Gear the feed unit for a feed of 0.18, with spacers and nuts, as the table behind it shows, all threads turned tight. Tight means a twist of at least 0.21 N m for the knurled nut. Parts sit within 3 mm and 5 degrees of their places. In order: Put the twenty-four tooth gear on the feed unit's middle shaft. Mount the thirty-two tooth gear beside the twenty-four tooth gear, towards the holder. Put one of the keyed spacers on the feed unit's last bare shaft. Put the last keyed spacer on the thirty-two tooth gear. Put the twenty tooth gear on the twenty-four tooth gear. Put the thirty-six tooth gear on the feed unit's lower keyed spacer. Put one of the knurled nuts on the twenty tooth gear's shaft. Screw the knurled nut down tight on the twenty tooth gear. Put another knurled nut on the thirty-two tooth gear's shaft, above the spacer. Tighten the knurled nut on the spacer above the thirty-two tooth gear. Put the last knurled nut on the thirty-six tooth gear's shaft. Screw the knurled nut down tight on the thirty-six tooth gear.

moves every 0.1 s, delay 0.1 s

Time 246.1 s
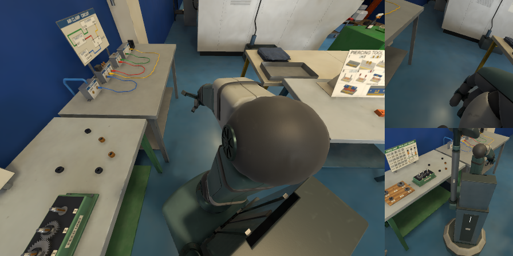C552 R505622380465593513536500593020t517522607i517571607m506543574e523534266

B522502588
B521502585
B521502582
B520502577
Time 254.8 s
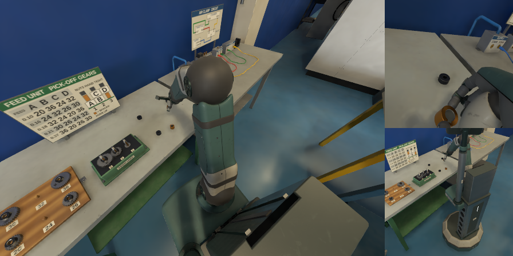C552 R462641400466594501504500600012t518528607i518565608m506545564e509540307

R466480469500491500500t500504498i501494497
R464484466500490500500i501493497m500500499
R464487464500490500500t499505498i501492497
R466487462499490500500t500506497i502492496
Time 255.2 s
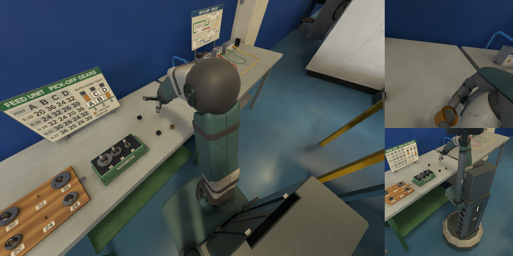C552 R449633387466594497490500599012t518528607i517565608m506545564e510537297

R468487460500489500500
R469487459500489500500
R470487457499489500500
R471487456499490501500
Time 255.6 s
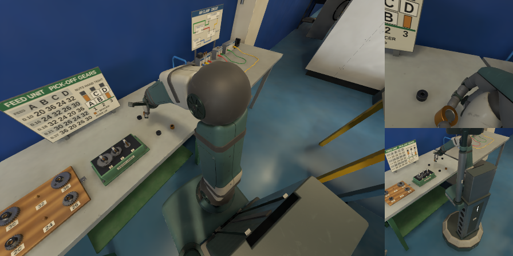C552 R436627370468594492474500597012t517528607i518565608m506545563e511535289

R474488455500489501500
R476490454500489500500
R478492453499489500500
R480495452499489500500
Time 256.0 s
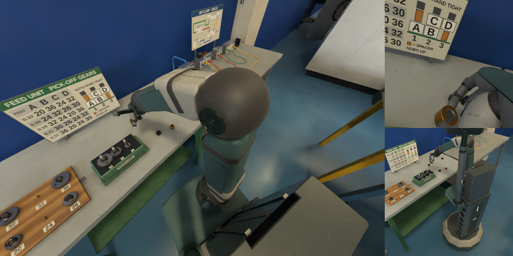C552 R426623352469594486459500591012t517528607i518565608m506545563e515534282

R483499454500489500500
R486504459500490500500
R490509470499494500500
R494511483499497501500
